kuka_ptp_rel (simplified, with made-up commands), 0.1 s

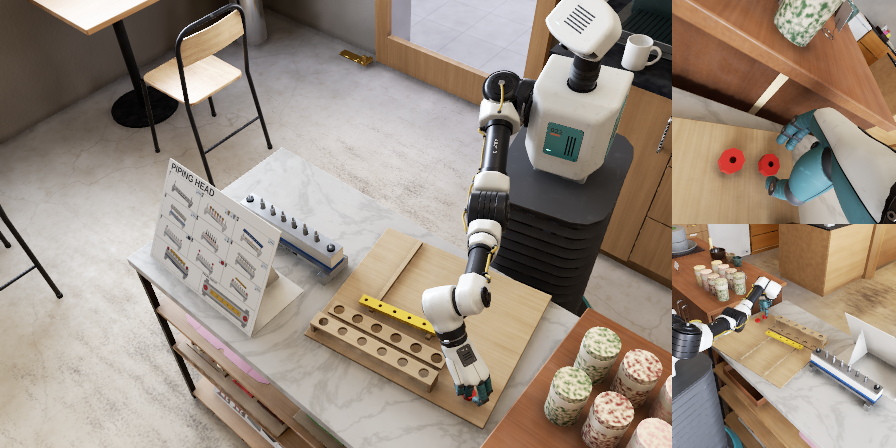R joints 69 -16 39 20 -78 -47, 690 21 854, 0 0 -100, 50 86 0, 44, tips 15 18 124, 24 76 125, 6 76 125, -10 40 66, -22 39 60. Torso joints 264. Base. Camera 1431 194 2160, -57 -38 -73, -50 86 -6

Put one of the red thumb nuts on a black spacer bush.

PTP_REL {A1 -0.58, A2 0.01, A3 -0.11, A4 -0.25, A5 0.83, A6 -0.25}
GRIP(44.2)
